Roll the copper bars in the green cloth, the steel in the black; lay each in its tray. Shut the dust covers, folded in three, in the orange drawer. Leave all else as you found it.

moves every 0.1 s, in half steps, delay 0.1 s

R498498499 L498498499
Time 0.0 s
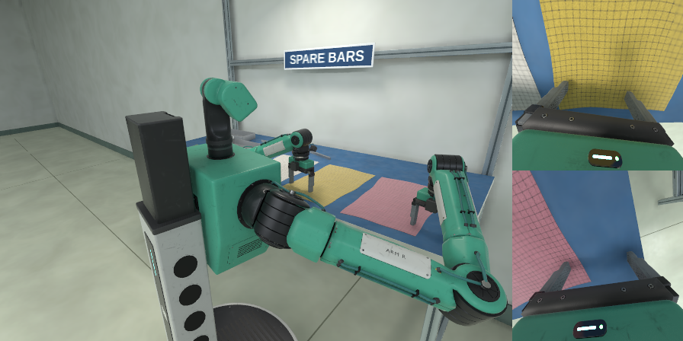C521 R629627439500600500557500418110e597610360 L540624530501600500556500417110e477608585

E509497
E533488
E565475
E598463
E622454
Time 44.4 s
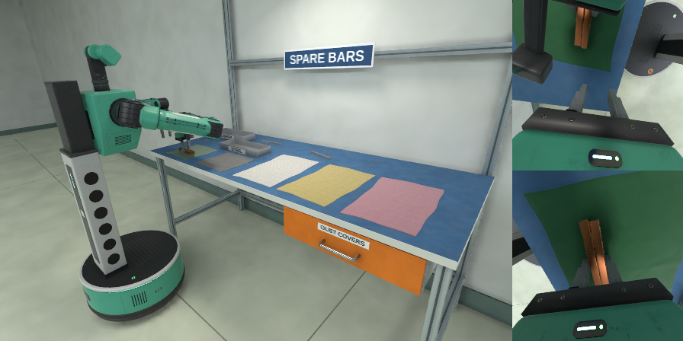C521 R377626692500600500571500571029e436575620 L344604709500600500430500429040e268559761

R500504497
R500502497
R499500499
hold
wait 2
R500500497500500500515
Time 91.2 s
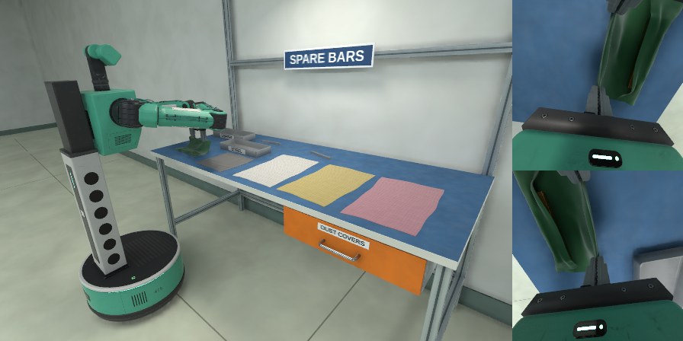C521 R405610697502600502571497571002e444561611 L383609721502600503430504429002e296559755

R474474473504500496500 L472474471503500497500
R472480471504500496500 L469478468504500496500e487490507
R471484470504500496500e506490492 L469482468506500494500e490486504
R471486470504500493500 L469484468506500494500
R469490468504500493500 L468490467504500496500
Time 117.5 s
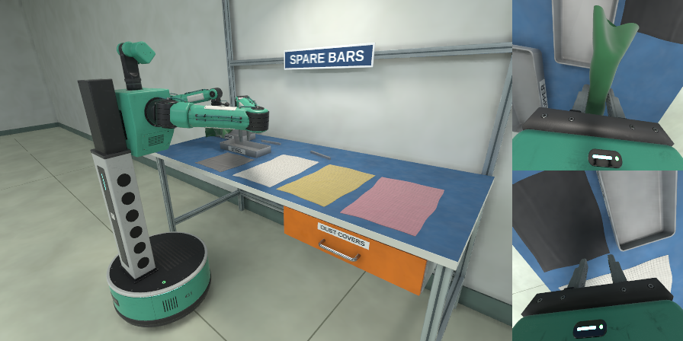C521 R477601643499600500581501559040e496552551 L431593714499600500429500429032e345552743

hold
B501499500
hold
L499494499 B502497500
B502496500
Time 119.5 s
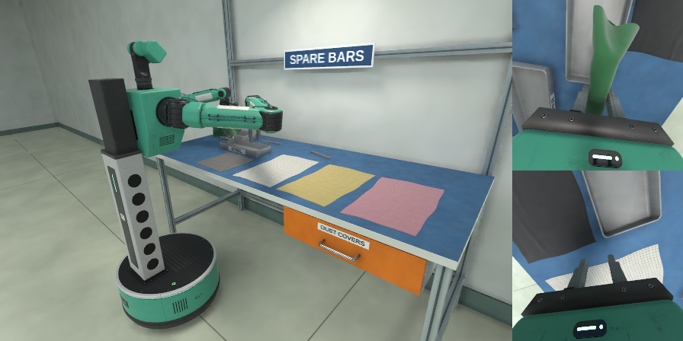C521 R491601639499600500581501559040e510552548 L446593711499600500429500429032e359552740

B502497500
hold
B500499500
B500498500
B502497500
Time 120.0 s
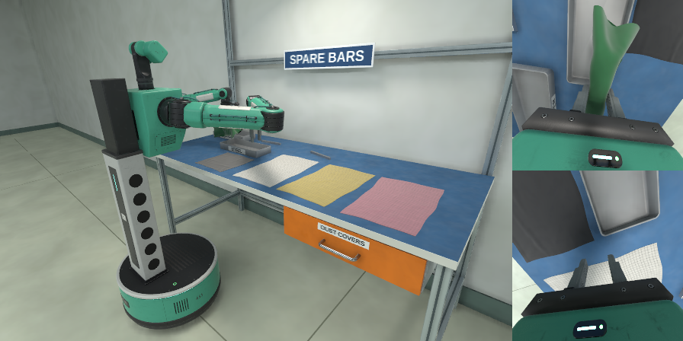C521 R492600639499600500581501559040e511552548 L447593710500600500429500429032e360552739

B503495500
B504494500
B504493500
B504492500
B505491500
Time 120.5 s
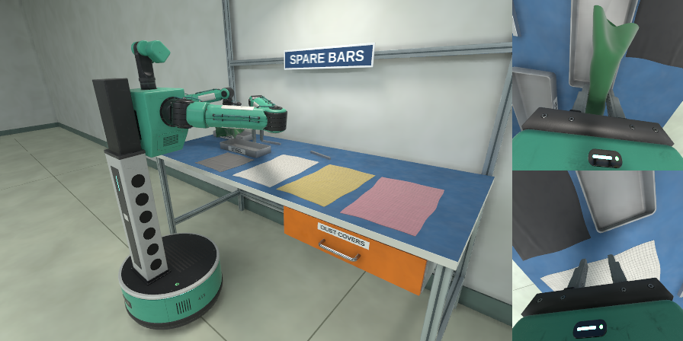C521 R496601638499600500581501559040e515552547 L451593709500600500429500429032e364552738

B505492500
B504493500
B504493500
B503494500
B502496500
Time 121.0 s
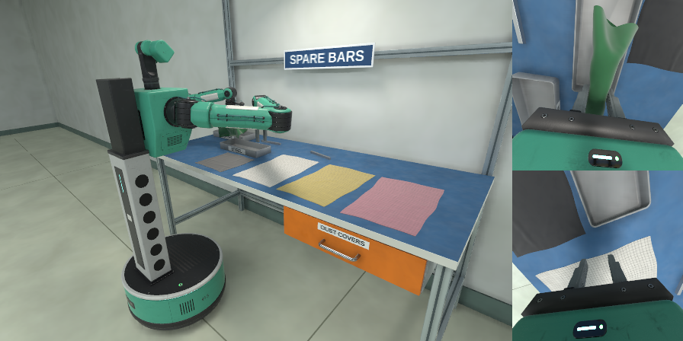C521 R501601637499600500581501559040e520552546 L455593708499600500429500429032e369552737

hold
hold
hold
hold
L498494510
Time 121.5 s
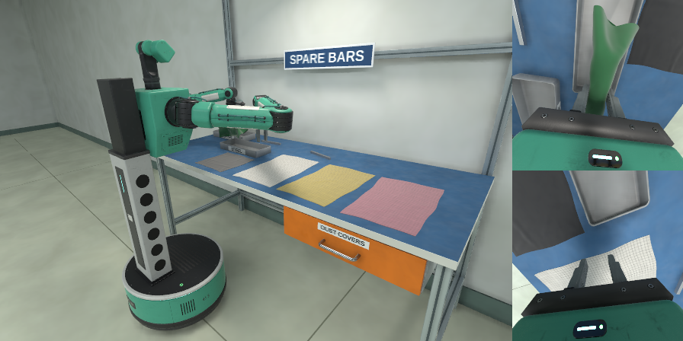C521 R501600637499600500581501559040e520552545 L456592708500600500429500429032e369552737

L497494525
L495494538501500499500
L495494547
L495496552
L495496555501500499500
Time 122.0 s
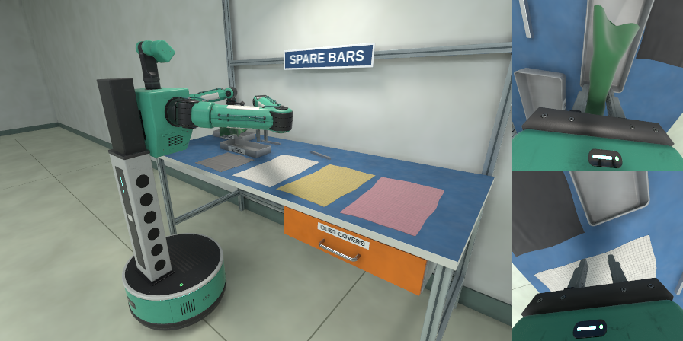C521 R501600637499600500581501559040e520552545 L455593719500600501429500429032e365552739

L495494555
L496494557
L496494557501498499500
L495496555
L495494555503500497500
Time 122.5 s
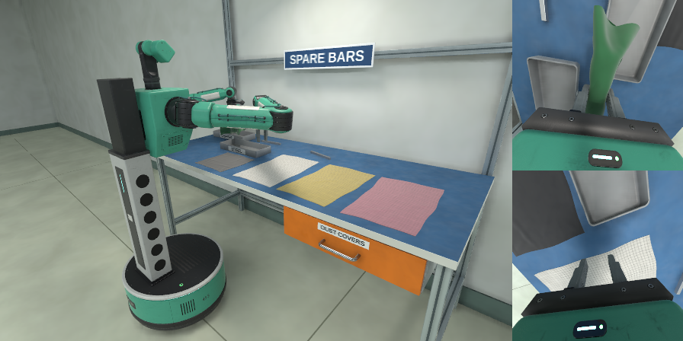C521 R501600637499600500581501559040e520552545 L454593735501600501430502429032e362552740

L495494555
L495494555
L495496555
L496494557501500499500e503488500
L496494557
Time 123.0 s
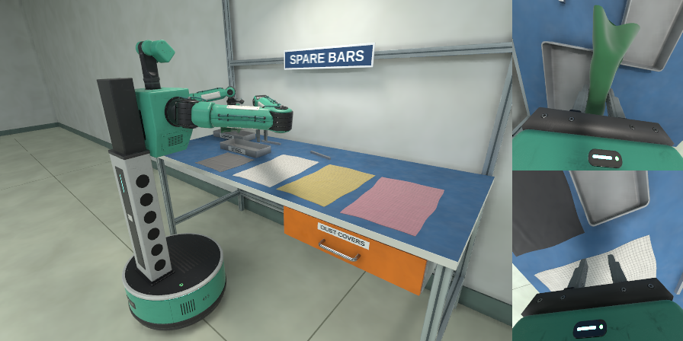C521 R501600637499600500581501559040e520552545 L454594751502600502430503429032e360551741

L495494555504500499500
L496496554
L496494554501498499500
L496494554
L495494555501500499500
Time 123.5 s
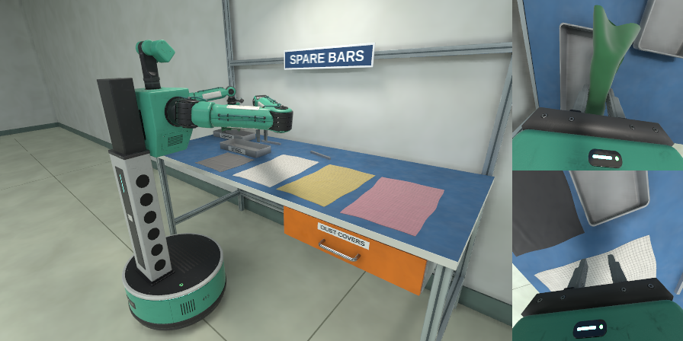C521 R501600637499600500581501559040e520552545 L453594766503600503430505428032e361550740

L495494555
L495494555504500499500
L496494554
L498496552503500497500
L501502550504500496500
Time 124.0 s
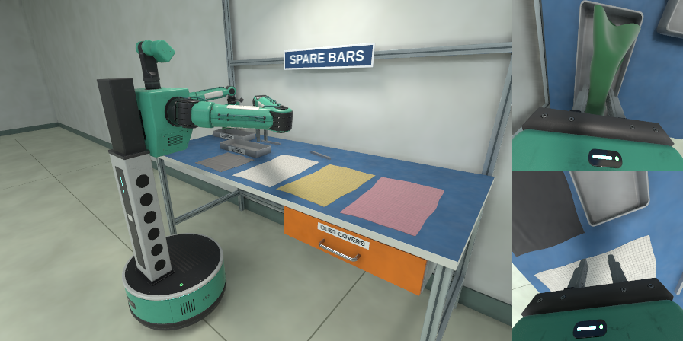C521 R501600637499600500581501559040e520552545 L452595782505600505430507429032e365548739

L504514541504500496500
L508522528506500494500
L510522519507498496500
L507516510506500497500
L503506503503500497500
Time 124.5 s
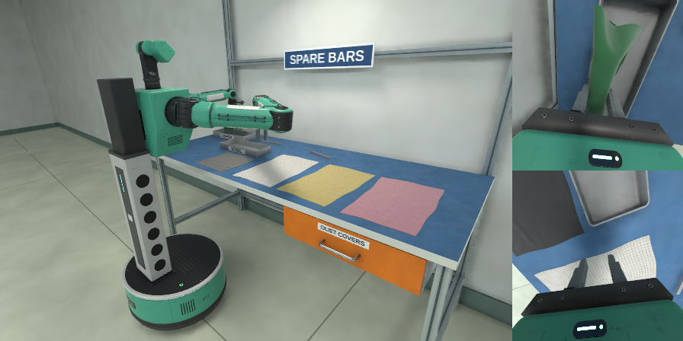C521 R501600637499600500581501559040e520552545 L455601790509599510431513429033e369551737

hold
L497492497
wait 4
L499492496
hold
hold
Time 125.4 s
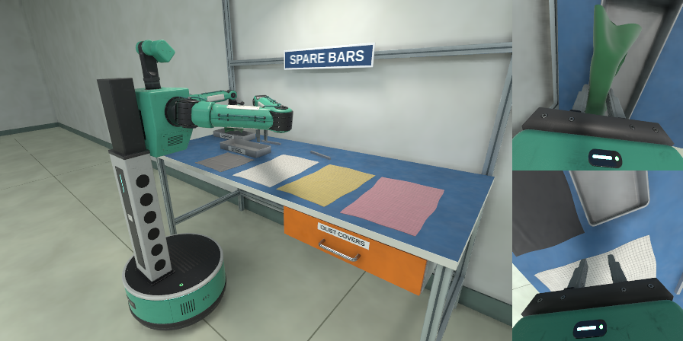C521 R501600637499600500581501559040e520552545 L455602790510599510431514429033e369552737

hold
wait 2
L497496497501500499500
L497502497503500497500
L496508499503500497500
L496510499503500497500e500504500
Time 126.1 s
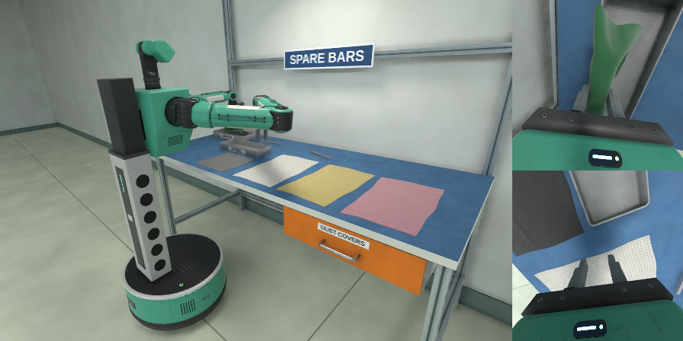C521 R501600637499600500581501559040e520552545 L455604790511599511431516429033e368553738

L497514497504500496500e493506501
L497514497506500497500e494508500
L496514496506500497500
L496514496503500497500
L492514494
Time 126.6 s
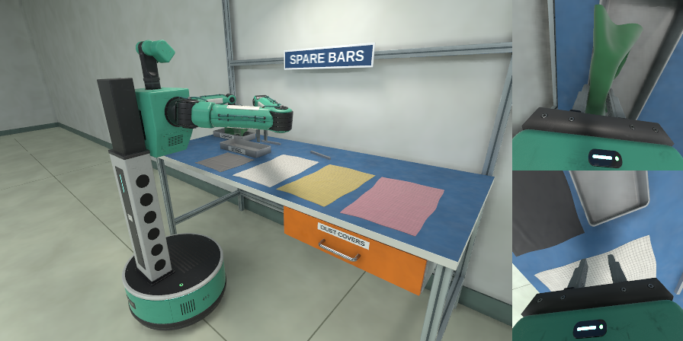C521 R501600637499600500581501559040e520552545 L455610790514598515432520430033e364555739

L492512491
L490512490
L490514490
L490512490
L490510490499500501500
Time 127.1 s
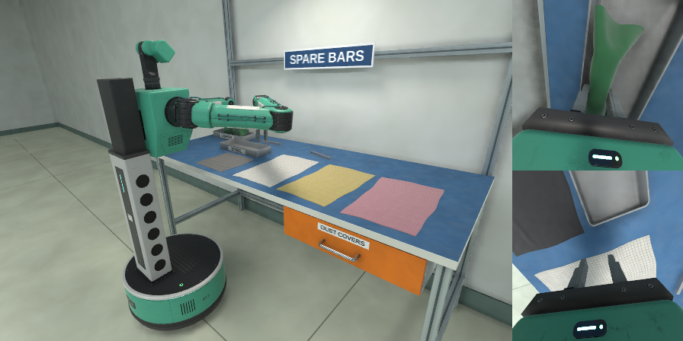C521 R501600637499600500581501559040e520552545 L453615788514598515432520430033e361559739

L486510489496500504500
L486510486496500504500
L486510486497500506500
L486508486497500506500
L485508484494500506500
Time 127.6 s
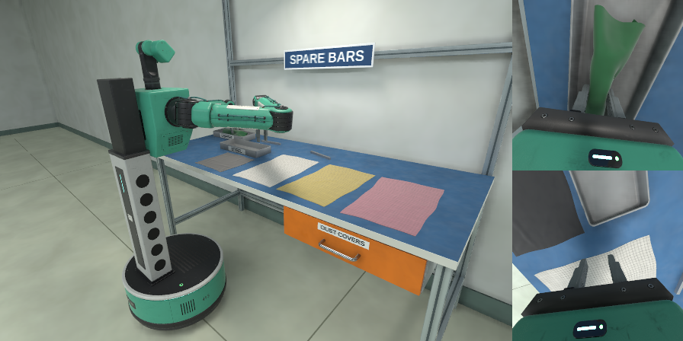C521 R501600637499600500581501559040e520552545 L450620785510599511431514429033e360561739

L483506483493500507500
L485504484493500507500
L485502484493500507500
L487500487494500506500
L490498490496500504500
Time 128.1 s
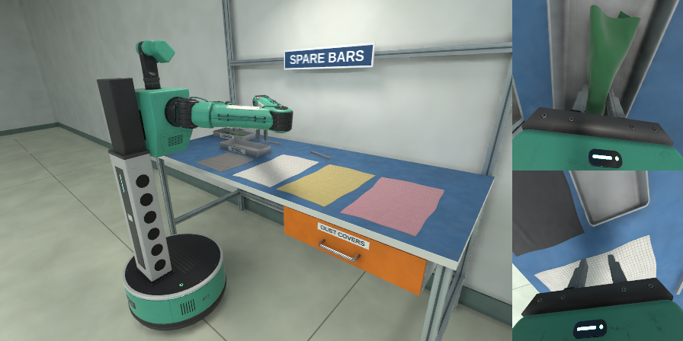C521 R501600637499600500581501559040e520552545 L446623781503600504430505428032e360562739

L493496493
hold
hold
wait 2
L497494497
L496498496500500503500
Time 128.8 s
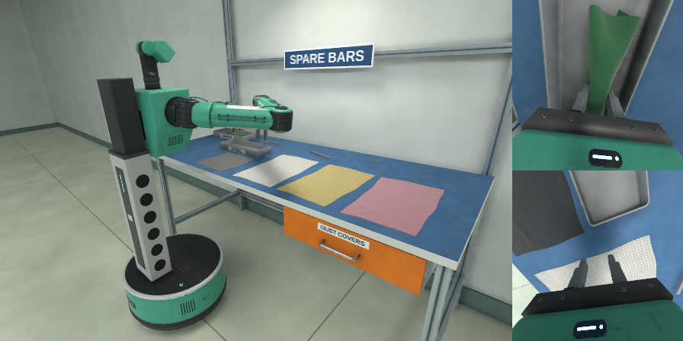C521 R501600637499600500581501559040e520552545 L446623781503600503430504428032e360562739

L493500496499500504500
L493502493497500503500
L493502493497500503500
L494502494
L496504496
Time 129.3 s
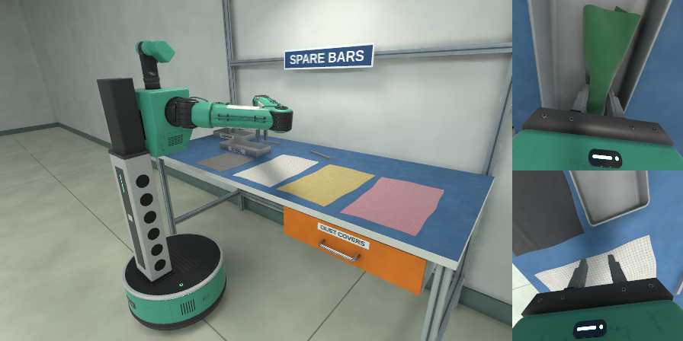C521 R501600637499600500581501559040e520552545 L445625779500600501430500428032e361563739

L499494499500500500500
hold
L499494499
hold
hold
hold
